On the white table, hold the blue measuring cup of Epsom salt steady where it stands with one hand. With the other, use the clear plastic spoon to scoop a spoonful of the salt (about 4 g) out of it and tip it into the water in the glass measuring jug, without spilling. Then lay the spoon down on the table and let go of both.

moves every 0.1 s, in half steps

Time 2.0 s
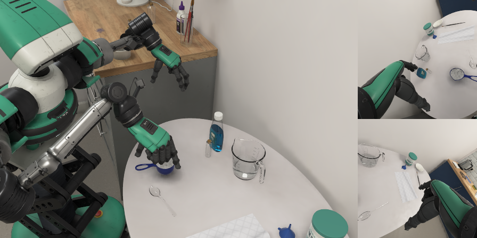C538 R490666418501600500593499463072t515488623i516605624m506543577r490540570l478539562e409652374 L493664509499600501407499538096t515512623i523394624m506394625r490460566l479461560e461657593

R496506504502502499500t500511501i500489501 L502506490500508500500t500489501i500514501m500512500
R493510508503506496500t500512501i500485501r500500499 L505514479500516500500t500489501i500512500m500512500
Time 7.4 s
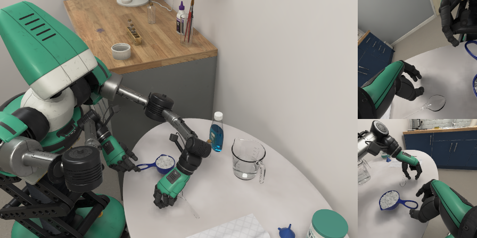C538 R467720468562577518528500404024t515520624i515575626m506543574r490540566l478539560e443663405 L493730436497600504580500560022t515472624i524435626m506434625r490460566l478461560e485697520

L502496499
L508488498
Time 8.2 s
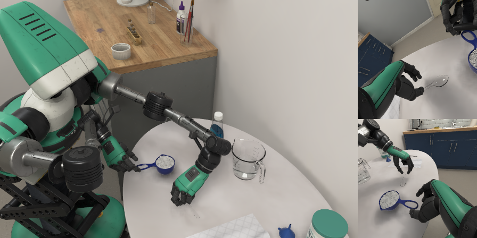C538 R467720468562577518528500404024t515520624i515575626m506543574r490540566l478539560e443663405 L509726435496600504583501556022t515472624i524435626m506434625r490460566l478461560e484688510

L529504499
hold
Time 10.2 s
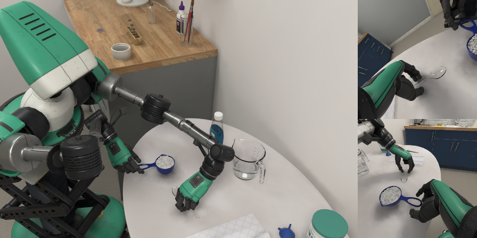C538 R469724470555582518530501404024t515520624i515575626m506543574r490540566l478539560e442656409 L511733435497600504583500555022t515472624i524435626m506434625r490460566l478461560e482689506

L498504501
L501506502
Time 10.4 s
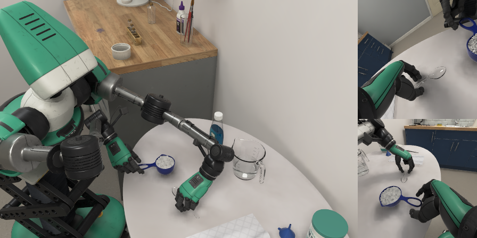C538 R469724470555582518530501404024t515520624i515575626m506543574r490540566l478539560e442656409 L511733435497600504583501555022t515472624i524435626m506435625r490460566l478461560e482689506

L500498500m501500500
hold
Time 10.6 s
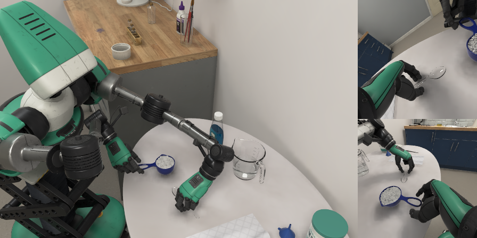C538 R469724470555582518530501404024t515520624i515575626m506543574r490540566l478539560e442656409 L511733435497600504583500555022t515472624i524435626m506435625r490460566l478461560e482689506

hold
hold
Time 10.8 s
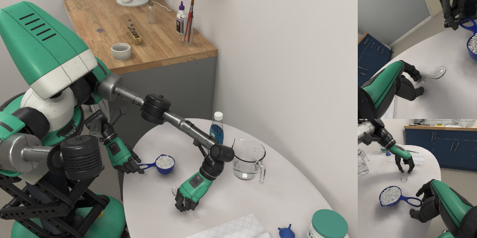C538 R469724470555582518530501404024t515520624i515575626m506543574r490540566l478539560e442656409 L511733435497600504583500555022t515472624i524435626m507435625r490460566l478461560e482689506

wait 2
Rt500503501i500496500 Lt500496500i500504500m500503500
Rt500509501i500490500 Lt500495500i500506500m500505500
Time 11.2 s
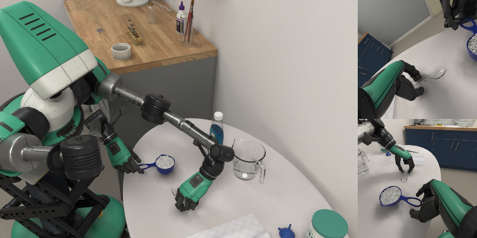C538 R469724470555582518530501404024t515520624i515574626m506543574r490540566l478539560e442656409 L511733435497600504583500555021t515471624i524435626m507435625r490460566l478461560e482689506

Rt500502500i500497499 Lt500495500i500506500
Rt500507499i500493499m500500497r500500497l501501498 Lt500495500i500506500m500505500
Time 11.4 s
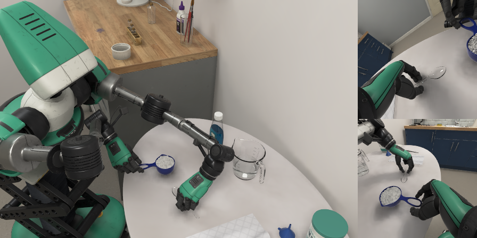C538 R469724470555582518530501404016t515525625i515568626m506543574r490540566l478539560e442656409 L511733435497600504583500555013t515468624i524440626m507439625r490460566l478461560e482689506

Rm500501500r500500499l501500500 Lt500496500i500506500m500505500
Rt500503500i500497500m501500500 Lt500496500i500507500m500505500
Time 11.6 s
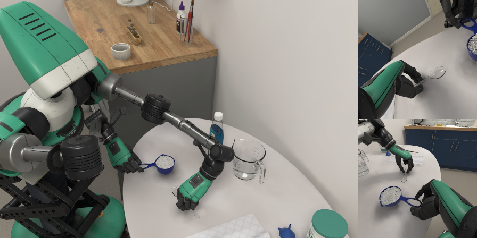C538 R469724470555582518530501404013t515527624i515566625m506544573r490540565l479539558e442656409 L511733435497600504583500555008t515465625i524443626m507442625r490460566l478461560e482689506

Rt500504499i500496499m500500498r500500499l500500499 Lt500495500i500507499m500505500
Rr500500497l500500497 Lt499500500i500502499m500503500
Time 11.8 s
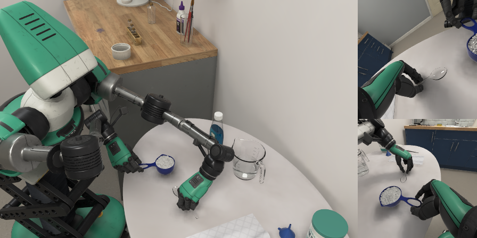C538 R469724470555582518530501404013t515527624i515566625m507544573r490540565l479539559e442656409 L511733435497600504583500555005t515465625i524446626m507444626r490460566l478461560e482689506

Rt500505499i500495499m500500497 Lt500494498i499504498m499501499r500500499
Rm500500497r500500497l501500498 Lt501491497m499501499r500500497l501500497
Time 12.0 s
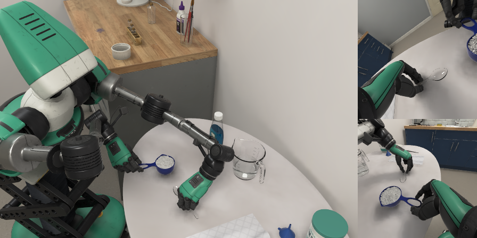C538 R469724470555582518530501404012t515528624i515566625m506544571r490540563l479539557e442656409 L511733435497600504583500555005t515466625i524446626m507445626r490460566l478461560e482689506

Rm500500497r500501497l500501498 Lt501490497i499504499m499502499
Rt500505499m500500497 Lt501492498m500504499r500500497
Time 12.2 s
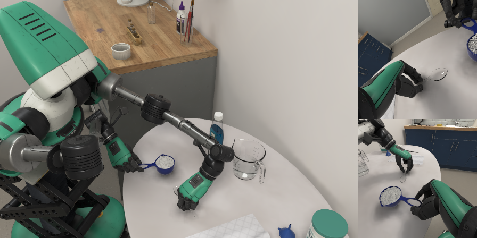C538 R469724470555582518530501404012t515528624i515565625m506544569r490540561l479539555e442656409 L511733435497600504583500555004t515464625i524446626m506444626r490460564l479461557e482689506

Ri501495499l500501498 Li499505499r500500497l500500498
hold
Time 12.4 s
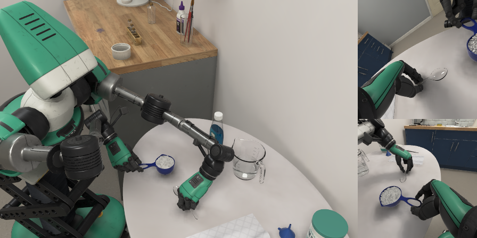C538 R469724470555582518530501404012t515528624i515565625m507544567r490541560l478540554e442656409 L511733435497600504583500555004t515465625i524446626m506444626r490460562l479461556e482689506

Lr500500497l500499498
hold
